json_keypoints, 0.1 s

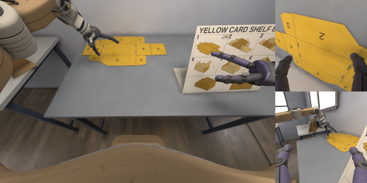R 337 -256 1032, 39 92 -7, 91 -40 -13, 126, tips 0 -74 146, 0 74 147. L 646 185 893, 34 -40 -85, -14 87 -47, 126, tips 0 75 146, 0 -74 147. Base. Head 0 57. Camera 104 -2 1237, 54 0 -84, 0 -100 0
{"right": {"points": [290.3, -365.8, 1040.5, 270.7, -226.7, 1041.8, 403.4, -284.5, 1022.2], "thumb": [0.0, -74.4, 146.1], "index": [0.0, 73.6, 146.7]}, "left": {"points": [605.0, 233.2, 995.0, 635.6, 248.7, 858.7, 655.5, 121.1, 927.0], "thumb": [0.0, 74.6, 146.1], "index": [0.0, -74.0, 146.6]}, "base": [0.0, 0.0, 0.000], "head": [-0.001, 0.995]}

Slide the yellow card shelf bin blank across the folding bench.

{"right": {"points": [290.4, -366.0, 1040.6, 270.7, -226.9, 1041.6, 403.5, -284.7, 1022.3]}, "left": {"points": [617.2, 226.5, 984.4, 662.5, 256.8, 854.9, 670.2, 121.0, 908.3], "thumb": [0.0, 75.4, 145.8]}}
